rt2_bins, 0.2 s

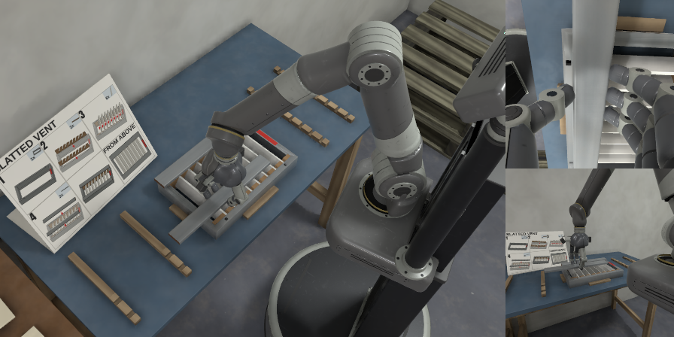R 456 152 115, 2 0 -100, 97 -25 2, 36, tips 0 -30 175, 30 30 178, 0 30 178, -30 30 178. Camera 76 880 1392, 22 -54 -81, -89 -46 6

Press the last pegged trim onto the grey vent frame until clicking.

0 105 89 128 128 128 128 219 128 128 128 128 128 128 128 128 128 128 128 128
